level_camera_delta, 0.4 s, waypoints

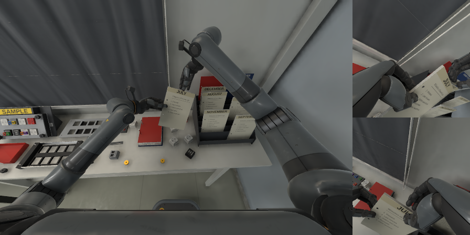R 35 351 483, -27 87 -42, -9 41 91, 16, tips 16 31 123, 25 63 124, 6 63 124, -14 63 121. L -59 426 435, 96 27 2, 14 -44 -89, 0, tips 17 -37 123, 24 -53 124, 6 -52 123, -13 -51 120. Base. Head 0 50. Camera 722, 0 77 64, 100 0 0

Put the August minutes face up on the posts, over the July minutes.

R598510534548496493501t500500500i500500501m500500500r500500500 L443540510464494489500t504472487i499516492m500507497r500504498 B500500500
